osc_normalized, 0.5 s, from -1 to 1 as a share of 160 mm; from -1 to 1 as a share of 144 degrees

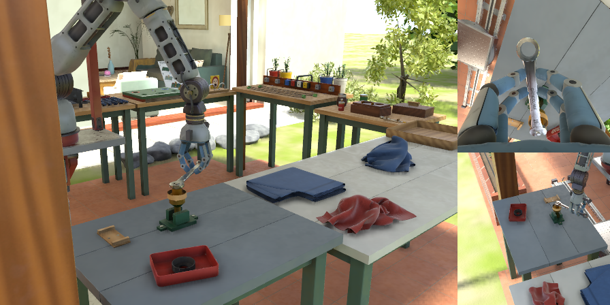R 593 302 131, -1 0 -100, 88 48 -1, 12, tips 18 -18 147, 18 10 145, -18 12 145, -18 -16 146. Camera 1692 -491 590, -73 62 -29, 65 76 0

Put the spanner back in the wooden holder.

[0.071, 0.034, 0.002, 0.002, -0.001, -0.034, 1.00, 0.000, 0.000, 0.000, 0.000, 0.000, 0.000, 0.000, 0.000, 0.000, 0.000, 0.000, 0.000]
